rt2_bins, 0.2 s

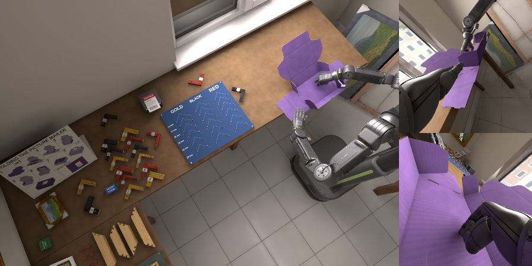R 503 0 771, 11 18 -98, 54 82 22, 0, tips 18 37 68, 16 31 99, 5 37 63, -8 34 56, -19 33 50. L 353 285 792, 22 -25 -94, -62 71 -33, 24, tips 46 -88 62, 22 -120 82, 3 -129 85, -15 -122 82, -33 -103 71. Base. Camera 121 1124 2444, 28 -16 -95, -51 -86 -1

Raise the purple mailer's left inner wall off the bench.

0 128 128 128 128 128 128 255 128 128 128 128 127 128 128 128 128 128 128 128 128 128 128 102 137 107 125 126 151 179 128 128 128 128 128 128 128 128 128 128 128 128 128 128 128 128 128 128
